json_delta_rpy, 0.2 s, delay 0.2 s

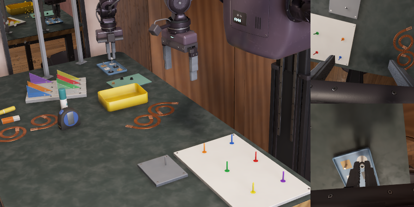R 185 -788 41, 1 0 -100, -94 34 -1, 9. L 374 -34 248, 0 0 -100, 0 -100 0, 110. Base. Camera 1212 1092 811, -50 -75 -43, -82 57 -6

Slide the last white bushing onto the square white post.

{"right": {"position": {"x": 0.4, "y": 0.7, "z": -4.3}, "grip": 0.00}}
